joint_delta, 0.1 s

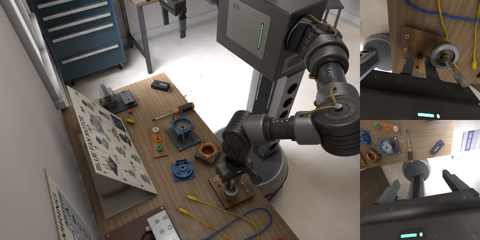R joints 155 21 -120 129 -48 45 -161, 356 -149 375, 0 0 -100, 0 -100 0, 110. L joints 101 48 -124 115 -64 -4 56, 451 349 49, 0 0 -100, 99 -12 0, 28. Torso joints 699. Base. Camera 819 681 895, -33 -59 -74, -85 53 -5

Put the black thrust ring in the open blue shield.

R500500500501500500500500 L485498499494508489496500
